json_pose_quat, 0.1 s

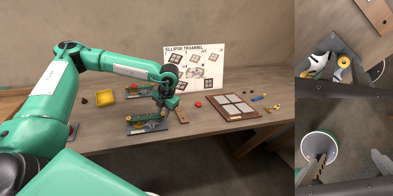R 340 -450 1261, 0 0 -100, 0 -100 0, 110. L 486 109 917, 0 1 -100, -33 -94 -1, 31. Base. Head 24 41. Camera 130 33 1331, 68 31 -66, 41 -91 0
{"right": {"position": [0.340, -0.450, 1.261], "rotation": [0.001, -1.000, 0.000, 0.001], "gripper": 0.110}, "left": {"position": [0.486, 0.109, 0.917], "rotation": [0.003, -0.986, 0.167, 0.001], "gripper": 0.031}, "base": [0.000, 0.000, 0.000], "head": [0.421, 0.721]}

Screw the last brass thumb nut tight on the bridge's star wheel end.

{"right": {"rotation": [0.001, -1.000, 0.000, 0.000]}, "left": {"position": [0.486, 0.110, 0.917], "rotation": [0.000, -0.997, -0.072, 0.000]}, "head": [0.420, 0.721]}
